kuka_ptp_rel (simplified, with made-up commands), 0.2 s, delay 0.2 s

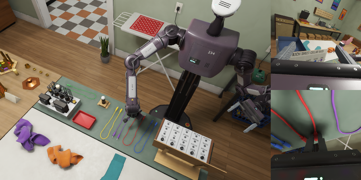R joints 67 34 -115 64 -65 21 -38, 365 -249 15, -44 17 -88, -37 -93 0, 11. L joints -18 22 52 142 -66 5 -104, 415 268 491, 85 -53 -7, -50 -83 24, 110. Torso joints 889. Base. Camera 1038 -59 1277, -56 -21 -80, -43 90 7

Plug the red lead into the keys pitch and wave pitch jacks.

R: GRIP(0.3)
L: PTP_REL {A1 -0.02, A2 -0.01, A3 0.04, A4 -0.02, A5 -0.01, A6 0.05, A7 -0.01}
